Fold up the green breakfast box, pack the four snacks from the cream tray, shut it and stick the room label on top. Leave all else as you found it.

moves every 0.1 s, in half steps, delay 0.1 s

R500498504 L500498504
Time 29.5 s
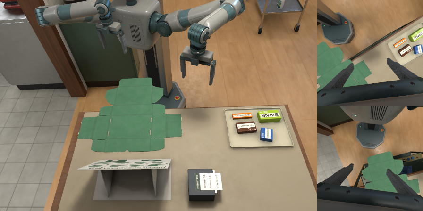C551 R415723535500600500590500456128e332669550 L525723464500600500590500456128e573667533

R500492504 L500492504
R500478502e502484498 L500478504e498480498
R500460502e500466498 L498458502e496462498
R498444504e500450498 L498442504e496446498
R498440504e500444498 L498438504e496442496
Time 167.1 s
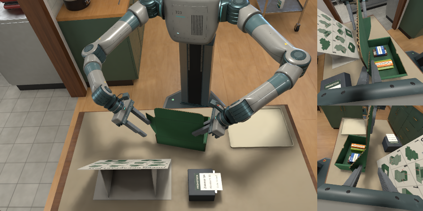C551 R464746411562577483474499403060e395703503 L516746403438577517527500596008e624689446

R584498504 L500498498
R588498492
R582496482
R562496486
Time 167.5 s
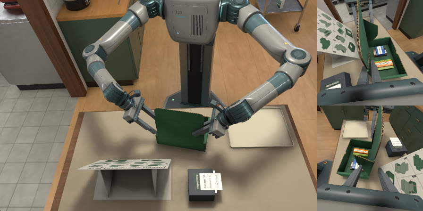C551 R476746413562577484475500403060e398703501 L517746402438577517526500597008e624688446

R534498492
hold
hold
hold
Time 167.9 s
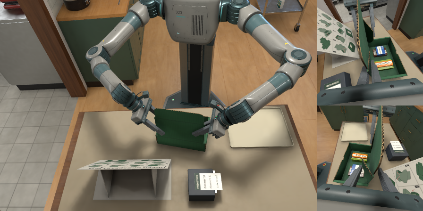C551 R484746411562577484475500403060e402703497 L517746402438577517526499597008e623688446

R502498502500500500460 L498498502498498500540
R502498502500500500460 L498498502498498500540
R500498502500500500460 L498498502498498500539
R498498502500500500490
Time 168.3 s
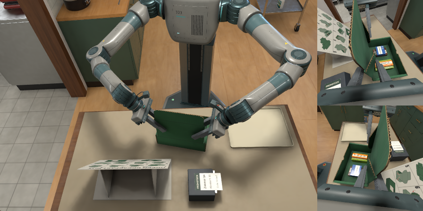C551 R484746411562577484475500403024e402703497 L517746402438577517526500597042e624688446

R498498502498500500492
R498498502498502500493
R498498502498502500495
R498498502500502500495
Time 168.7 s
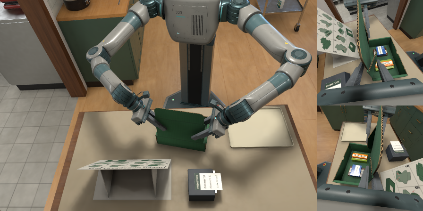C551 R484746411562577484475500403010e402703497 L516746402438577516525500597050e624688446

R500498502500502500495 L504498502
L528498504
L556494504
L586478494500498500500
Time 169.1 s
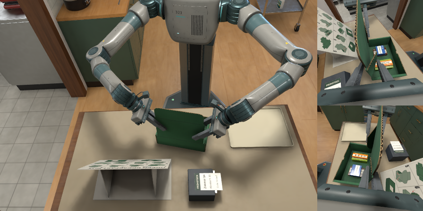C551 R484746411562577484475500403009e402703497 L518746402438577516525500597050e625688447

L596456482
L578420476
L546390478
L512368484e486442494
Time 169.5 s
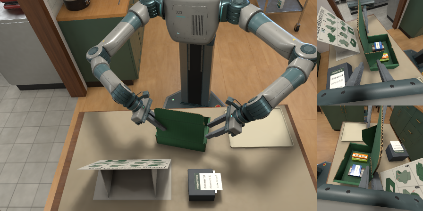C551 R484746411562577484475500403009e402703497 L531741400438577515524500597049e633686451

L488366490e468436486
L448390506e452444480
L410424520502500502500e438464474
L380452533e426474470
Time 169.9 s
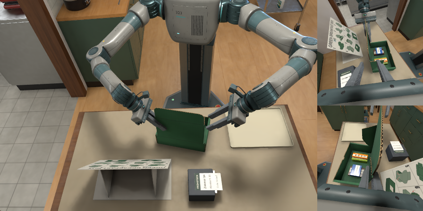C551 R484746411562577484475500403009e402703497 L531721397438577515524500597049e631677450

L366468539500500504500
L362472541500500504500
L368476545500500506500
L404482558
